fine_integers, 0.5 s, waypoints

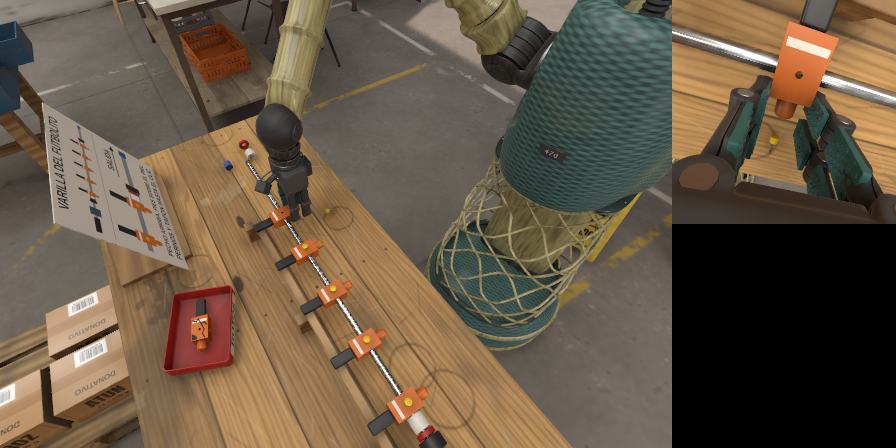R 713 -337 91, -1 0 -100, -18 -98 0, 33. Base. Camera 983 158 734, -38 -48 -79, -75 66 -4
71306,-33709,9113,31278,-2862,-122,3258,0,0,0

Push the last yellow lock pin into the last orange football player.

71232,-33800,9034,31277,-2861,-262,4976,4,2,2
